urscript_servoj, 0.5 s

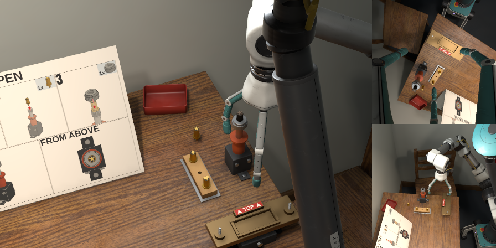R joints 161 40 -102 90 -53 109 154, 525 -144 201, -1 0 -100, 19 98 0, 150, tips 0 -81 200, 71 41 200, -71 41 200. Torso joints 91. Base. Camera -86 353 1134, 59 -32 -74, -51 -86 -4
servoj([2.8026, 0.7018, -1.7771, 1.5708, -0.9276, 1.9076, 2.6812])
rq_move(36)
set_thumb([0.000, -0.081, 0.200])
set_index([0.071, 0.041, 0.200])
set_middle([-0.071, 0.041, 0.200])
set_torso([0.091])
set_base([0.000, 0.000, 0.0000])

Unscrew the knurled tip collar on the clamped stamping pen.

servoj([2.7926, 0.5440, -1.8581, 1.1155, -1.0088, 2.0130, 2.7029])
rq_move(95)
set_thumb([0.000, -0.059, 0.200])
set_index([0.052, 0.030, 0.200])
set_middle([-0.052, 0.030, 0.200])
set_base([0.000, 0.000, -0.0001])
